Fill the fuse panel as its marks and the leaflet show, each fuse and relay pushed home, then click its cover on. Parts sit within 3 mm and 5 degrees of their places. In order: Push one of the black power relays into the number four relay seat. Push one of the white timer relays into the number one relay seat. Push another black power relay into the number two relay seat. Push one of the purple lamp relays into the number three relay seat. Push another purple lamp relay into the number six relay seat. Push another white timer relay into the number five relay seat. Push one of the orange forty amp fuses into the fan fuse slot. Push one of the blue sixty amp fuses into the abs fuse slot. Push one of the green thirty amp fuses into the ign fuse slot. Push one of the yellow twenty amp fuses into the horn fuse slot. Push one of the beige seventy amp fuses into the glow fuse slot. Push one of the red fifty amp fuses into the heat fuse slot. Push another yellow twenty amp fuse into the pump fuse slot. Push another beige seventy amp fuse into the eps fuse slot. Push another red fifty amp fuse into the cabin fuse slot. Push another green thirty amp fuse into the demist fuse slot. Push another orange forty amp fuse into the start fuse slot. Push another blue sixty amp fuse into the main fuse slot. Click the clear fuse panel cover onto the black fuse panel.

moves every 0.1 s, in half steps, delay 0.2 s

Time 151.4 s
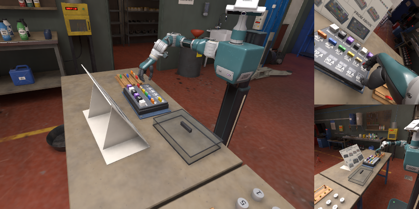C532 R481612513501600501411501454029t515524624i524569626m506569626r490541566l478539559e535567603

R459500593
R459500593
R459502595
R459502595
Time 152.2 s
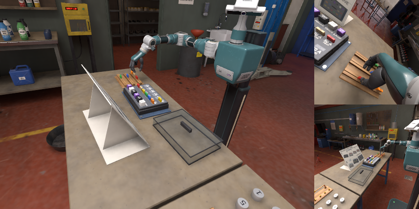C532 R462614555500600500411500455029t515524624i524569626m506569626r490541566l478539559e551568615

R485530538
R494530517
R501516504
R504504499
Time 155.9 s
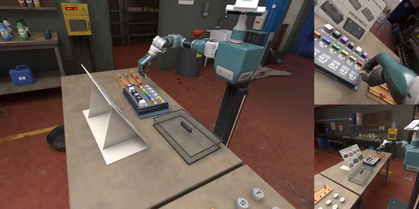C532 R483608508500600500411500455004t515535624i523554625m506554625r490542556l478541551e531570598

R550498398
R550500398
R548504400
R542516413
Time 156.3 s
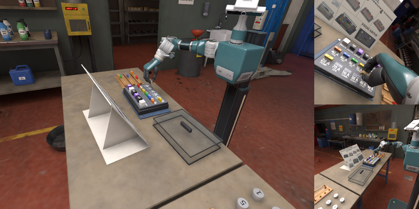C532 R494608486500600500411500455004t515535624i523554625m506554625r490542556l478541551e518573579

R535530432
R521538463e487446467
R508536487e495436495
R502518502498502500500
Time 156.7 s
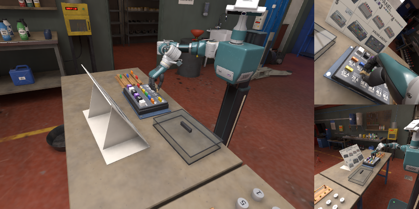C532 R501614470500600500411500454004t515535624i523554625m506554625r490542556l478541551e512571565

hold
hold
hold
R503502495502498502500
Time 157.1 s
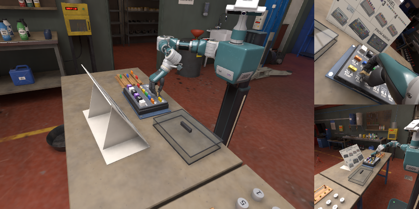C532 R501617471500600499411500455004t515535624i523554625m506554625r490542556l478541551e513568565

R503506495503496504500
R501508496
R502508498500498500500
R502508500
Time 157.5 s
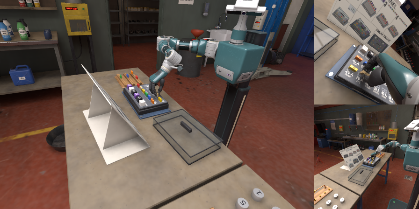C532 R500618470499600500411499454004t515535624i523554625m506554625r490542556l478541551e512568564

R502508500
hold
R504504499
hold
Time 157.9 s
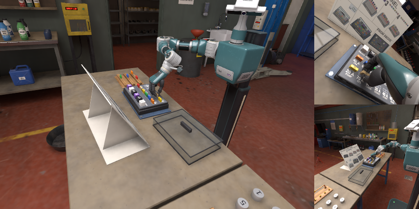C532 R500619470499600500412499453004t515535624i523554625m506554625r490542556l478541551e512569565

hold
R502510500t501516495i499493498m500492496r499501500
R502518500t502525489i498488495m499488493
R504524499t503528487i497486494m499486492
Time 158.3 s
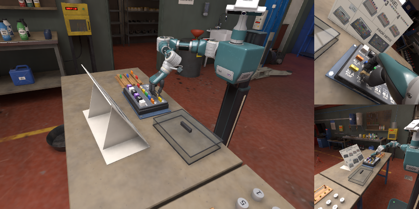C532 R500619470499600500412499453004t515535624i523555625m506554625r490542556l478541551e512569565

R504526499t503529487i497486494
R502524502
R502520502
hold
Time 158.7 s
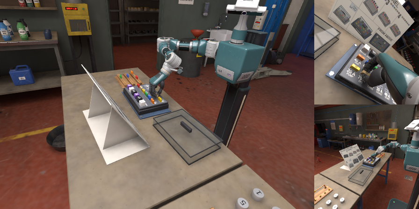C532 R500622470498600500412498453003t514536623i523554625m506553624r490543556l478541551e512571565

hold
R504508499t501515495i499493498m499493497
R504502499t501500500i500499500m500499500
R504502499t500499500i500501500m500501500
R504502499t500499500i500502500m500502500
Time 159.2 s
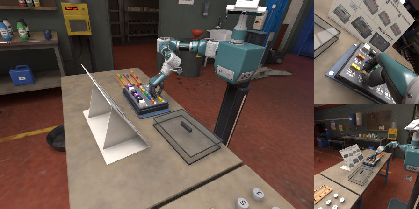C532 R500622470499600500412499453004t515534624i524554626m506554625r490543556l478541551e512570565

Rt500499500i500503500m500502500
R504496499t500498500i500503500m500503500
R502484500t500492500i500510500m500510500r500499502l500499502
R500468502t500491500i500511500m500512500r500498506l501498505
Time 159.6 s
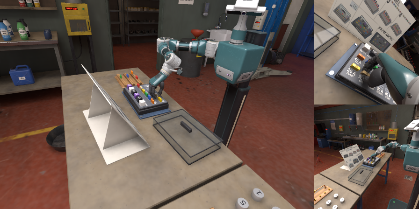C532 R501622470499600500412499453010t515532624i524557625m506556625r490543556l478541551e512571565

R494456517t500495500i500509500r500500505l500499504
R487452536r500500503
R473466565m500502500r500500502l500500502e526482569
R464484584r500500502e537492588
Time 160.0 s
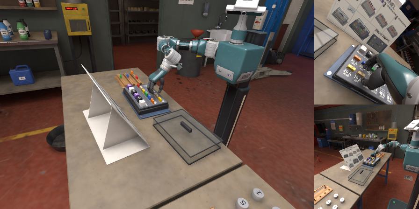C532 R499614474499600500412499453028t515525624i524568625m506568625r490542562l478540556e514567569

R459498595500502500500r500500502e548502592
R459502595r500500502l501500502e551506586
R461502593e554506581
R459500593e557502575
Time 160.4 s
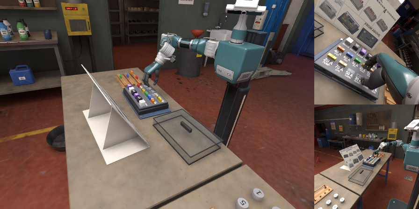C532 R490612494499600500411499454029t515525624i524569625m506569625r490541564l478540558e523567588

R459502595r500499501l500499501
R459502595
R459500595500502500500r500499501
R459502595
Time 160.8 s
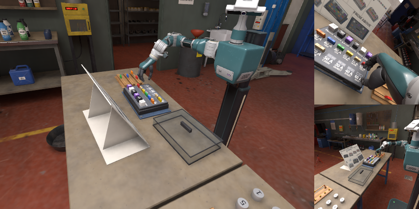C532 R481613515499600500411499454029t515525624i524569625m506569625r490541565l478539560e535567603

R459502593
R459502593
R459502595
R461506593500502500500
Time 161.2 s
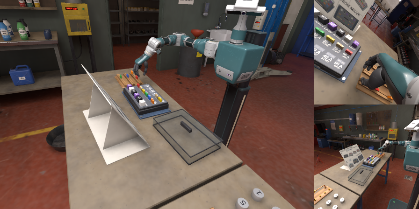C532 R471613536499600500411499454029t515525624i524569625m506569625r490540566l478539560e546568611

R467516580
R474528560
R487534536
R496530513502500500500
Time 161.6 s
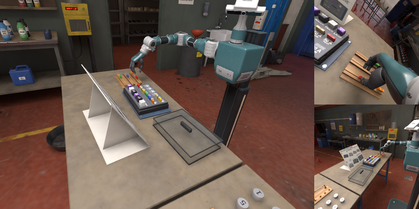C532 R464617553500600500411500455029t515525624i524569625m506569625r490540566l478539560e551568615

R502518502
hold
hold
hold
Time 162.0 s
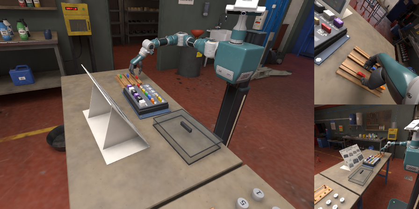C532 R463622555500600500411500455029t515525624i524569625m506569625r490540566l478539560e551568615

R502512498t500504500i500495500m500496500
R502524498
R504528499t500504500i500495500m500496500
R504524499t500503500i500494500m500496500
R504514499t500503500i500495500m500496500
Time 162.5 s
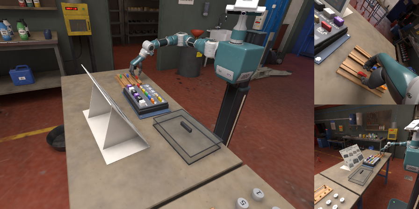C532 R463625555500600501411500455022t515528624i524564626m506566625r490540566l478539560e551568614

Rt500503500i500494499m500496500
Rt500503500i500494500m500496500
Rt500504500i500495500m500496500
Rt500504500i500495500m500495500
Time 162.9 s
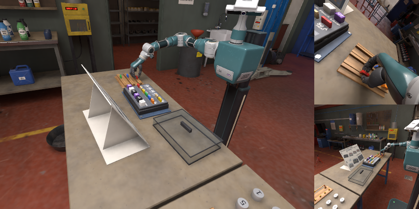C532 R463628555500600501411500455012t515532624i524557625m506561625r490540566l478539560e551568614

Rt500499500i500499499m500495500
Rm500495500
R504496497m500495500
R504482497t500505499i499497499m500499499
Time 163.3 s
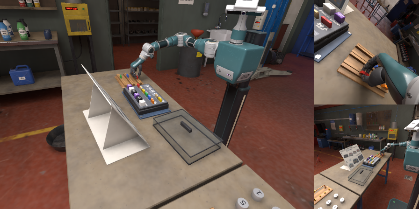C532 R463628555500600501411500455008t515532624i524555625m507555625r490540566l478539560e551568614

R504464497t501511498i499495499m499497498r500500498l501501498
R505440493t501516495i498493498m499495496r500500497
R509422480m499494496r500500497l501501497
R521426452i498492497m500493496r500500497
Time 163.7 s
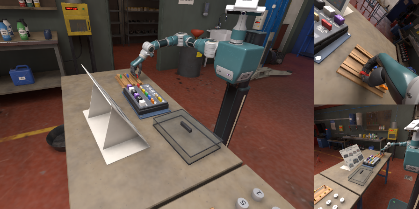C532 R463623555500600501411500455005t515534624i524554625m506555625r490540565l479539559e551568615

R536442424t502513496i498491497r500500497l501500498
R545466407r500500497l500500498
R548486398m499493497r500500497l500500498
R548496396
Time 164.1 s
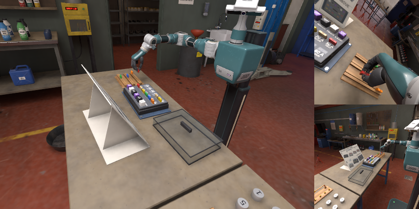C532 R468609543500600500411500455004t515535624i523554625m507554625r490540561l479540556e547567612

R548500396r500501497l500501498
R548500396
R550500396
R550500398r500501499l500501498
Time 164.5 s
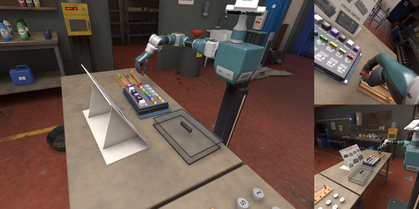C532 R478608521500600500411500455004t515534624i523553625m506554625r490541558l478540553e536569603

R550500398
R548500398
R546502398498500500500m499494498r500501499
R542516411
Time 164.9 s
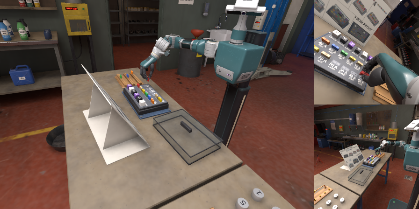C532 R489608495500600500411500455004t515534624i523553625m506554625r490542557l478542551e523570588

R536530430
R521536463
R508534489e495456495
R504522499
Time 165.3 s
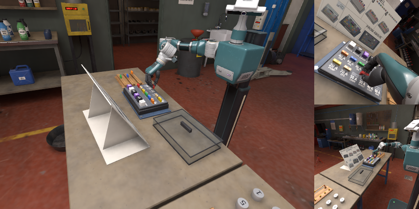C532 R496613481500600500411500455004t515534624i523553625m506554626r490542556l478542551e516574575

hold
hold
hold
R502500500498500500500
